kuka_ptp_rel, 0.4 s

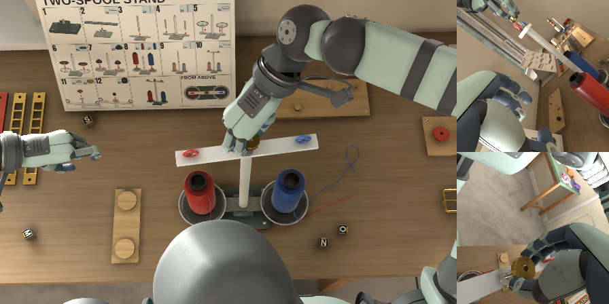R joints 137 22 58 103 20 -61 -105, 369 -3 1194, 0 0 -100, -64 77 0, 23, tips 13 20 105, 20 56 105, 5 56 105, -8 36 47. L joints 133 91 45 111 45 -47 -128, 383 280 1072, 9 -41 -91, -19 89 -42, 23, tips 14 -14 91, 14 -64 91, 5 -36 62, -8 -34 55. Torso joints 823. Base. Camera 77 30 1935, 35 0 -94, -3 -100 -1

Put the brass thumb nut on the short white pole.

R: PTP_REL {A1 -0.34, A2 -0.58, A3 -0.04, A4 -0.79, A5 -0.11, A6 -0.13, A7 -0.07}
R: GRIP(8.4)
L: PTP_REL {A1 -0.02, A2 -0.07, A3 -0.03, A4 -0.05, A5 -0.08, A6 -0.02, A7 0.03}
L: GRIP(23.6)
